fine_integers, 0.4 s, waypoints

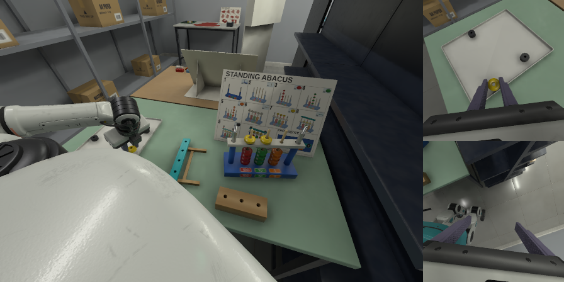R 250 -340 287, 0 0 -100, 0 -100 0, 128. L 192 593 44, -6 50 -87, 99 12 1, 32. Base. Head 46 44. Camera 127 59 494, 50 52 -70, 72 -70 0
25045,-33950,28725,31414,0,2,12800,19237,59295,4373,-17941,-20343,-4855,3237,0,0,0,8004,7682

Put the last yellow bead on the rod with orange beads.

25058,-33997,28684,31421,-4,-2,12800,30270,49611,10499,-21115,-17620,-5692,0,-19,-1,-4,7999,7681
